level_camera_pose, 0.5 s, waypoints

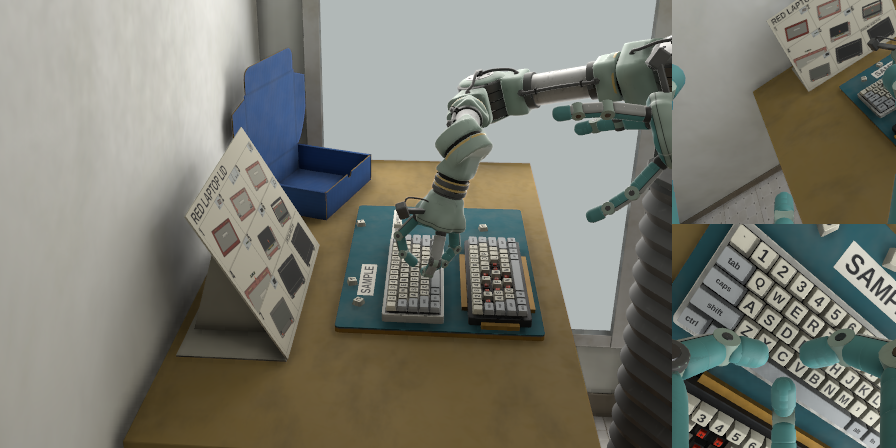R 138 736 1334, -28 96 -8, -4 7 100, 25, tips 0 -21 133, 18 10 133, -18 10 133. L 307 400 1031, -89 37 28, 28 -5 96, 142, tips 0 82 147, 71 -41 147, -71 -41 147. Camera 802, -1 43 90, 100 2 0
R535684583472596492496507600025t500500500i500500500m500500500 L577600508411537528528495596142t500500500i500500500m500500500

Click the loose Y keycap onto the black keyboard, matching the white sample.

R506691596494600499484500599025t500501500m500500499
